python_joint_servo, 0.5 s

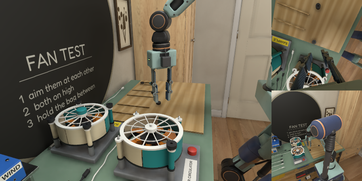R joints -37 25 -29 110 16 50 55, 469 99 161, 0 0 -100, -82 -57 0, 39. Torso joints 354. Base. Camera 321 748 442, 35 -87 -36, -94 -35 -6
arm.servo_j([-0.644, 0.433, -0.513, 1.915, 0.273, 0.867, 0.957])
arm.gripper.move(0.039)
torso.move(0.354)
base.move(0.000, 0.000, 0.000)

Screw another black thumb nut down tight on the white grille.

arm.servo_j([-0.277, 0.523, -0.381, 1.852, 0.251, 0.815, 0.060])
